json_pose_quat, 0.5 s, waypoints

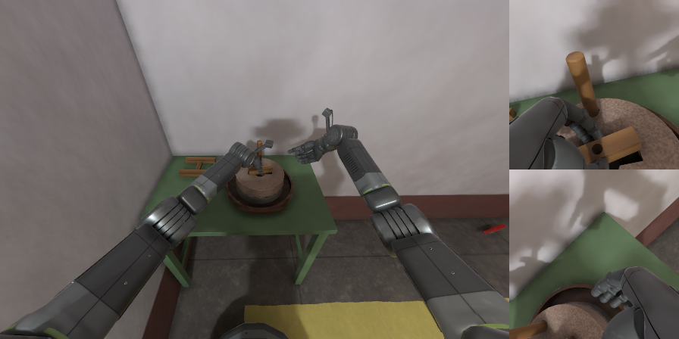R 716 -167 210, 25 82 -52, 58 -55 -60, 76, tips 15 1 124, 21 92 126, 4 92 125, -13 92 122, -27 93 108. L 707 -20 127, 9 -41 -91, -98 -21 -1, 19, tips 15 -32 123, 23 -66 125, 6 -66 125, -10 -40 59, -21 -40 53. Base. Camera 99 14 655, 75 -1 -66, -1 -100 1
{"right": {"position": [0.716, -0.167, 0.210], "rotation": [0.421, -0.844, -0.215, -0.254], "gripper": 0.076, "thumb": [0.015, 0.001, 0.124], "index": [0.021, 0.092, 0.126], "middle": [0.004, 0.092, 0.125], "ring": [-0.013, 0.092, 0.122], "little": [-0.027, 0.093, 0.108]}, "left": {"position": [0.707, -0.020, 0.127], "rotation": [0.135, 0.758, -0.615, 0.171], "gripper": 0.019, "thumb": [0.015, -0.032, 0.123], "index": [0.023, -0.066, 0.125], "middle": [0.006, -0.066, 0.125], "ring": [-0.010, -0.040, 0.059], "little": [-0.021, -0.040, 0.053]}, "base": [0.000, 0.000, 0.000]}

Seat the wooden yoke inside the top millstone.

{"right": {"thumb": [0.015, 0.002, 0.124], "ring": [-0.013, 0.093, 0.122], "little": [-0.027, 0.094, 0.107]}, "left": {"position": [0.706, -0.019, 0.133], "rotation": [0.140, 0.714, -0.665, 0.170], "gripper": 0.004, "thumb": [0.017, -0.051, 0.117], "index": [0.022, -0.057, 0.123], "middle": [0.006, -0.056, 0.121], "ring": [-0.011, -0.042, 0.056], "little": [-0.021, -0.041, 0.051]}}
